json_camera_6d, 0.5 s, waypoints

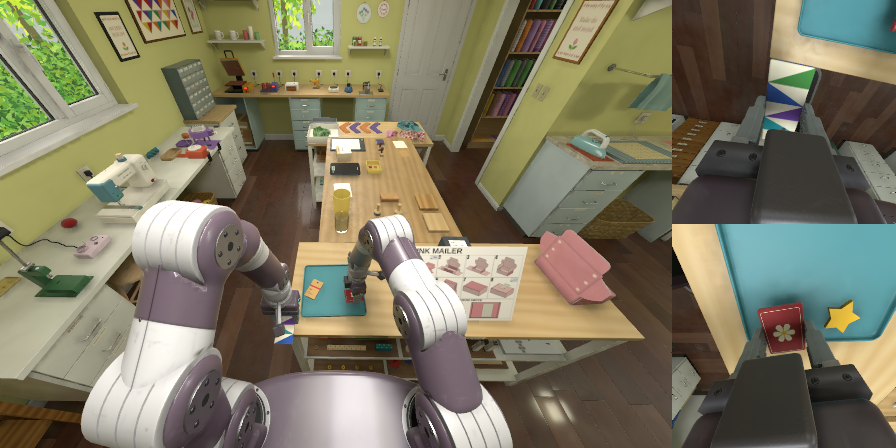R 75 276 889, 0 72 69, -17 -68 71, 55. L -148 281 671, -1 72 69, 100 1 0, 51. Base. Camera 873, 0 -72 -70
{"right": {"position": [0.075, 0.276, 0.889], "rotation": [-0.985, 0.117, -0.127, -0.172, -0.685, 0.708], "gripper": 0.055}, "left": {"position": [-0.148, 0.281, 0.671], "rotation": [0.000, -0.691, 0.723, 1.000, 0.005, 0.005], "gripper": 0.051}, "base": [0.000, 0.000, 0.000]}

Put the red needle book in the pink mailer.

{"right": {"position": [0.137, 0.260, 0.760], "rotation": [-0.993, 0.080, -0.085, -0.116, -0.693, 0.712], "gripper": 0.046}, "left": {"position": [-0.148, 0.281, 0.671], "rotation": [0.000, -0.691, 0.723, 1.000, 0.005, 0.005], "gripper": 0.026}, "base": [0.000, 0.000, 0.000]}
